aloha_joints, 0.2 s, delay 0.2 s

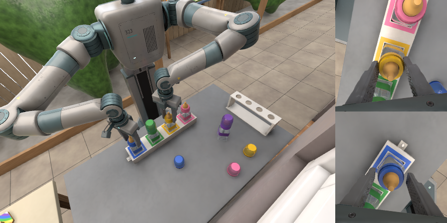R joints 70 59 -82 133 -104 90 134, 437 -277 129, 0 0 -100, -87 -50 0, 64. L joints 95 6 -110 116 86 -71 -131, 422 -57 128, -1 0 -100, 87 49 -1, 51. Torso joints 763. Base. Camera 863 -263 760, -59 27 -76, 52 85 -10
[1.653, 0.104, -1.916, 2.030, 1.495, -1.231, -2.281, 0.40, 1.214, 1.026, -1.426, 2.320, -1.818, 1.577, 2.330, 0.50, 0.763, 0.000, 0.000, 0.000]

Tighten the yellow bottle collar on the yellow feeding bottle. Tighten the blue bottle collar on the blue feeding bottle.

[1.713, 0.123, -1.860, 2.050, 1.573, -1.261, -2.306, 0.50, 1.293, 1.026, -1.387, 2.339, -1.714, 1.629, 2.352, 0.50, 0.762, 0.000, 0.000, 0.000]
